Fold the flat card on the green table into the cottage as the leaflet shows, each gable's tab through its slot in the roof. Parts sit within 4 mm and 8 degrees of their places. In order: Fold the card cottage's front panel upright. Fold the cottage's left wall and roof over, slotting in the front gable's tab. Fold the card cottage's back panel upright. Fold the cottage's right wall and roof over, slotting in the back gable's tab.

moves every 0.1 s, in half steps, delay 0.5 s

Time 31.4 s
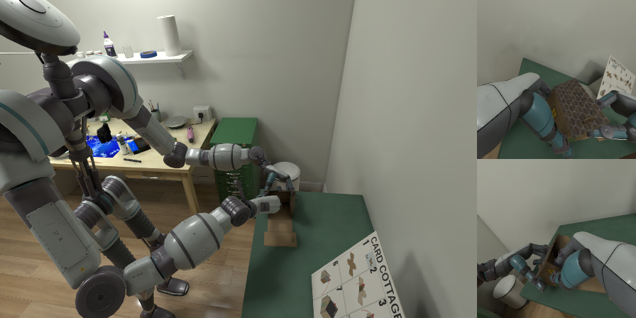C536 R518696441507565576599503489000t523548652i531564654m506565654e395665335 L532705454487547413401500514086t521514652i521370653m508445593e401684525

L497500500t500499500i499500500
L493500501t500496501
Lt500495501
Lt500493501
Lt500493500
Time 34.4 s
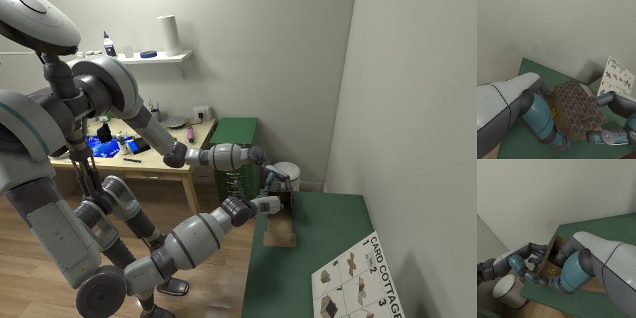C536 R518697442507565576599503489016t521540653i530576654m506576655e395665335 L531705454487547413401500515069t522500653i521377655m508445579e400684525

R499498498
R499494493
R498490486
R498480473
R496472461502502499500
R490474448503510497500 L500500500500504500500
R479484444507518496500 L499500498500510500500
R472494440512526495500 L499500498500518500500
R466504439513534494500 L500502500500522500500
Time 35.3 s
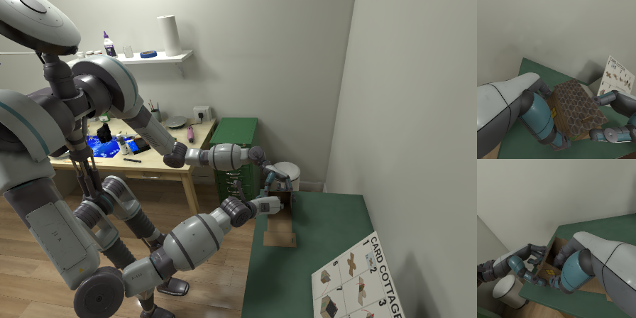C536 R517695439507565576599503489016t521540653i530576654m506576655e394664332 L531705454487547413401500515069t522500653i521377655m508445579e400684525

R456514443513536494500e380564532 L500502500500524500500
R444520448512536492500e374560540 L500500500501526502500
R430528455512532492500e365552542 L500500500501526502500
R416534464512528492500e355546556 L502500499500524500500
R407540469512526492500e347542573 L499502498500520500500
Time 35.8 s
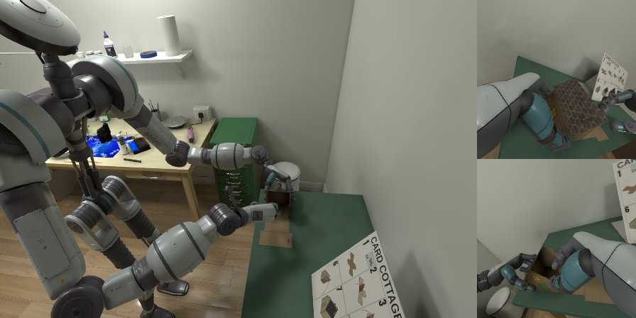C536 R512690423523559578596501470016t521540653i530576654m506576655e376671329 L530705453477547415403500526069t522500653i521377655m508445579e406682526

R406542470512528492500e342536589 L499500498502518499500t499480501i500512503
R411550473510526494500 L500504500502516499500
R428558478508520493500 L500506500500510500500
R453570485506514495500 L500506500
R479582494
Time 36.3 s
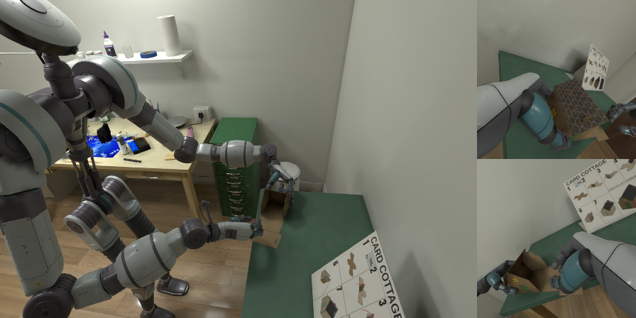C536 R494697412548548573584500446015t521540653i530576654m506576655e340684342 L530705453459547422411500546069t522500653i521377655m508445579e418676526

R496580501 L500506500
R500572500
R498550501
R498524501
hold
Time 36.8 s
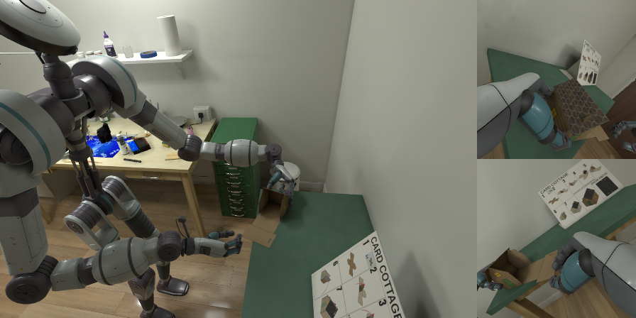C536 R479715406561541568574500433015t521540653i530576654m506576655e315688361 L529705453454547425415500552069t523500653i521377655m508445579e422674525

hold
hold
hold
R515498511t500501500i500499500m500498500
R527496522t500504500i500496500m500495500 Lt497479500
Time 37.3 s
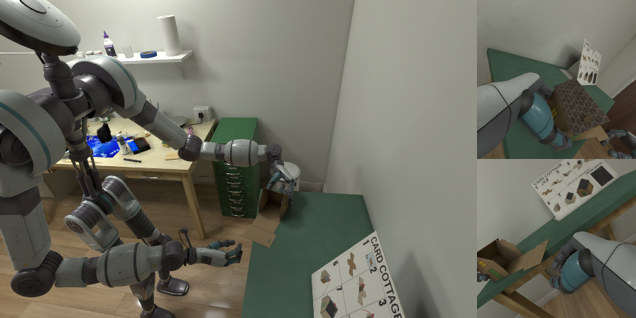C536 R479723406561541568574500433015t521540653i530576654m506576655e315689364 L529706453454547425415500552069t524500653i521377655m508445579e422674525

R536492532t500504500i500496500m500495500
R537490534t500504500i500496500e535512528
R531474526498500501500t500503499m500499499e529508515
R519460516497500503500t501509497i500494498m500497498e521502497
R512442508494498502500t500501500i500499500m499500500e517498480
R508432503494498505500t500502500i500498499m500499500e518496469 Lt496479501i501511503
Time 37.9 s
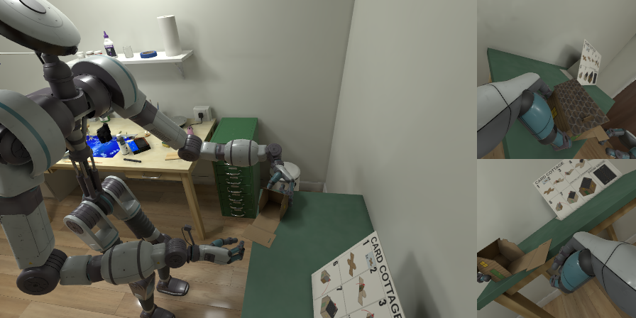C536 R483722411561541568574500433009t521543653i530573654m506572655e319690368 L529706453454547425415499552069t524500653i521377655m508445579e422674525

R511432501492496507500t501506498i500495498m500498499e528496462
R523434502492496507500t501511496i500492497m500496498e542498464
R537440503492496507500t501508497i500495498m500497499e559498468
R549444502492496507500t500500501i500500501m500501501
R556448504492496507500t500496502i500502501m500503502
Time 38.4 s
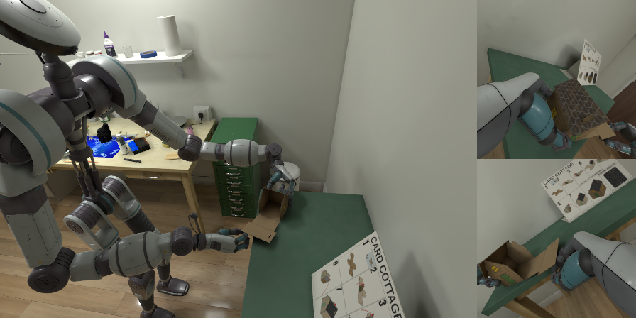C536 R489709415559545567575500434000t522548652i529568653m506569654e325691367 L529706453454547425415499552068t523500653i522377655m508445579e422674525

R557456509494496505500
R558458516494496505500t500496501i500503501m500502501
R556462523492496507500i500504501
R551466535492496507500
R548472546492496507500i500502501e578490514
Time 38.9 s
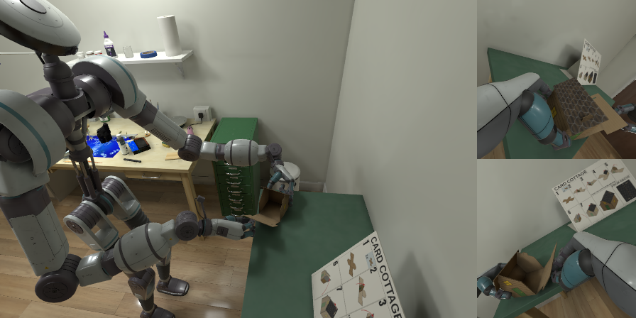C536 R498695415554553565577500436000t521550652i530567654m506568653e341690360 L529706453453547425415499553068t523499654i522376655m508445579e422674525

R543478553491496508500e583482495
R538484554491496505500e577480492
R528494545493496504500e562480489
R517498533497498503500e547482484
R510498515e528486484
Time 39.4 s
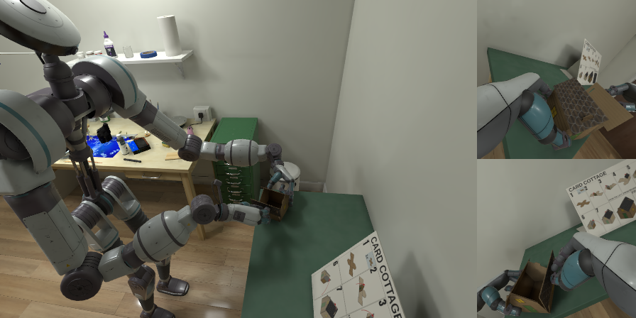C536 R513685424548560564579500439004t521546653i530571655m506570654e362689361 L529706453453547425415499553068t523498654i522376655m508445579e422674525

Ri500499499
R501500502
hold
hold
hold
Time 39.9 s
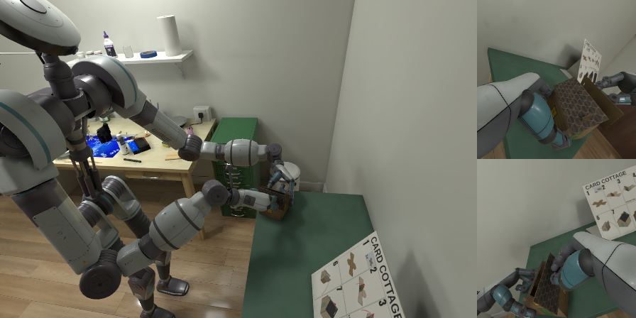C536 R518684433546564562580500441004t521546653i530571655m506570654e376684358 L529706454453547425415499552068t523498654i522376655m508445579e422674525

R503506503t501499501 L499504496503500497500
R505510506503500497500 L499504496505500496500
R506512510506500498500 L499504496505500496500
R506512513
R508510512502500499500
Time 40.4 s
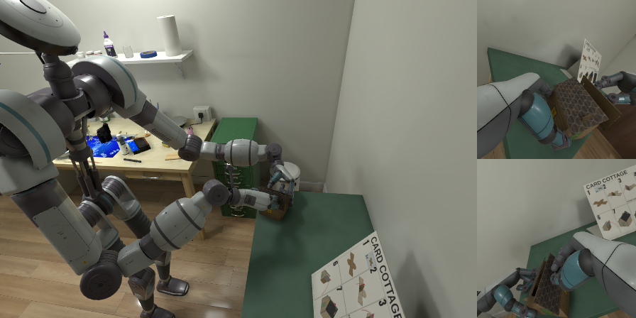C536 R518684433546564562581500441003t521546653i530570654m506570654e377684358 L529706454453547425415499553068t523498654i522376655m508445579e422674525

R506508510502500499500 L499506498500500497500
R505506506
hold
Rm500501500
hold
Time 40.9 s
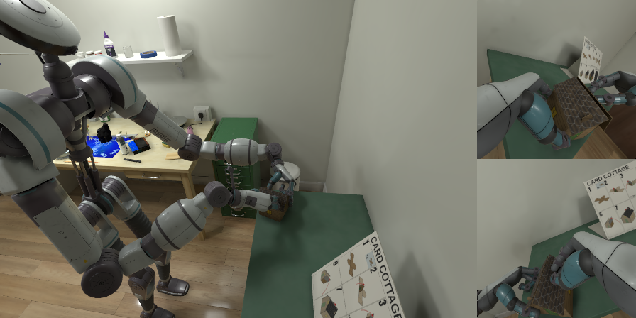C536 R520686435546562564581500441004t521546654i530570654m506570654e376684360 L529706453454550427415499553068t523498654i522376655m508445579e422674526

R503504503t501498499i500501500m500502500 Lt497486500i500510502
R497500497t501493499i500505500m500506500 Lt499495500i500503501
R492494488t500488500i500508501m500511501 Lt500501500i500499500
R486488478t500488500i500510500m500512500
R481486472t499490500i500511500m500510500 Lt499501500i500501500
R476492466t500492500i500510500m500508500e478496466 Li500499500
